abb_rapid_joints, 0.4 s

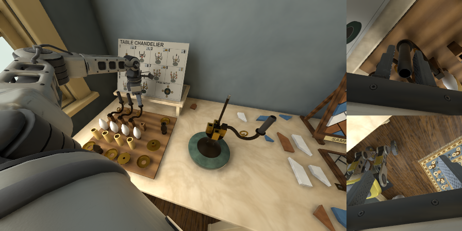R joints 24 115 14 110 129 -115 26, 250 -390 441, 0 0 -100, 0 -100 0, 110. L joints 97 74 -113 74 -83 77 -41, 425 524 112, -3 -1 -100, -64 -77 3, 32. Torso joints 473. Base. Head 36 44. Camera 106 49 511, 58 43 -69, 59 -80 0
T_ROB_R: MoveAbsJ [23.9,115.4,13.9,109.6,128.9,-115.1,26.4], vmax, fine, tool0;
T_ROB_R: g_MoveTo 110.0;
T_ROB_L: MoveAbsJ [97.0,73.6,-112.7,74.1,-83.0,76.8,-40.7], vmax, fine, tool0;
T_ROB_L: g_MoveTo 32.0;
Set_torso [473.3];
Set_base [0.0,0.0,0.0];
Set_head [36.5,43.6];

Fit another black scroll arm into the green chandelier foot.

T_ROB_R: MoveAbsJ [24.0,115.3,13.9,109.6,128.8,-115.2,26.4], vmax, fine, tool0;
T_ROB_L: MoveAbsJ [97.6,73.8,-112.5,74.6,-83.2,77.6,-40.3], vmax, fine, tool0;
T_ROB_L: g_MoveTo 0.0;
